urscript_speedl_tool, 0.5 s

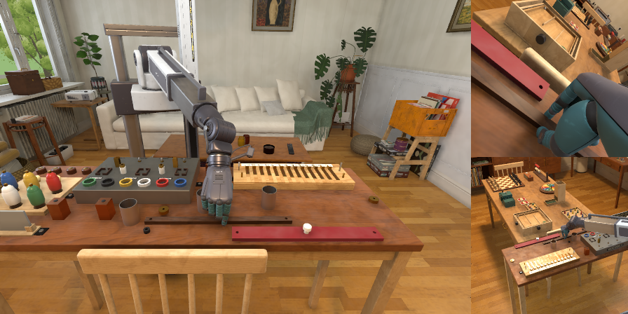R -24 410 475, -1 100 0, 2 0 -100, 0, tips 15 34 122, 16 62 122, 7 33 80, -8 30 72, -17 31 63. Base. Camera 426, 1 44 90, 100 -2 0

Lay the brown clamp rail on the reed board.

speedl(in_tool([0.010, -0.009, -0.091, 0.00, 0.00, 0.00]), a=5)
rq_move(255)
set_thumb([0.000, 0.000, 0.000])
set_index([0.000, 0.000, 0.000])
set_middle([0.000, -0.003, -0.012])
set_ring([0.001, -0.003, -0.012])
set_little([-0.001, 0.000, -0.009])
set_base([0.000, 0.000, 0.000])
